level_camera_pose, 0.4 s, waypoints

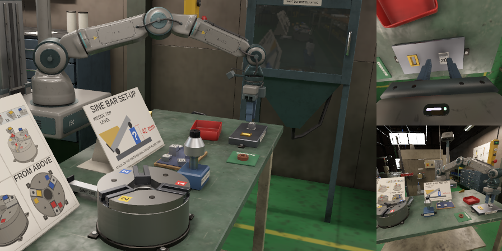R 242 447 1593, 0 100 0, 36 0 93, 37. Base. Camera 519, 1 29 96, 100 -4 0
R561612648500600500536500593037 B500500500

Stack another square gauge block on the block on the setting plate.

R538602618499600500568500573037
